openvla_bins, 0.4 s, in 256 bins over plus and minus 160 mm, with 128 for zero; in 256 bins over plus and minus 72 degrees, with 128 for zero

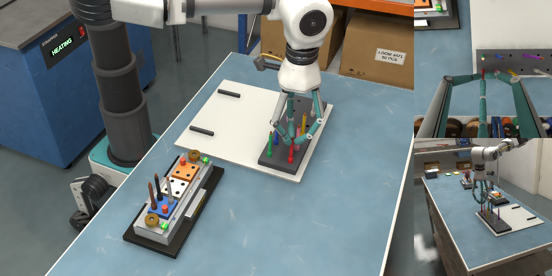R 186 0 967, 5 74 67, 83 -40 38, 7, tips 0 -10 200, 9 5 200, -8 4 200. Base. Camera 754, -5 -74 -67

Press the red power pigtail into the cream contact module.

128 126 127 128 128 128 0 128 130 127 125 126 126 131 126 127 128 128 128
